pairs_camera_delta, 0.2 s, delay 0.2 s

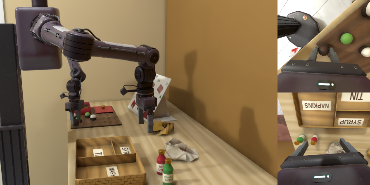R 27 132 1288, 1 98 20, -28 -19 94, 110. L -367 168 1863, 2 98 20, 54 -17 82, 38. Base. Camera 573, -1 -98 -20

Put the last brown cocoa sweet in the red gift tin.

R: position x=+0 y=+0 z=+0 rotation rx=-0.1 ry=+0.0 rz=+0.0 | L: position x=-3 y=-54 z=+2 rotation rx=+0.0 ry=+0.0 rz=-0.1 grip=-2
